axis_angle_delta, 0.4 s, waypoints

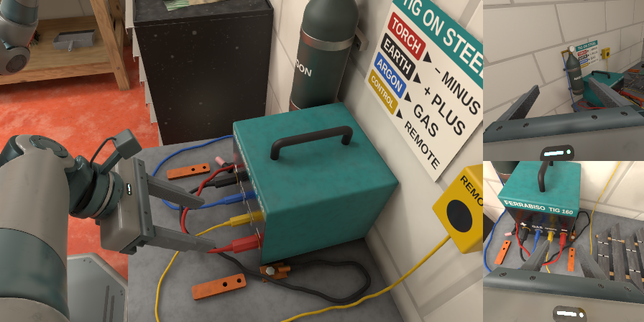R 568 -101 175, 66 9 -75, 13 -99 -1, 70. L 512 410 404, 91 -41 -10, -42 -90 -11, 128. Camera 590 -384 670, 10 63 -77, 99 -14 1

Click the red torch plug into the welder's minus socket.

done
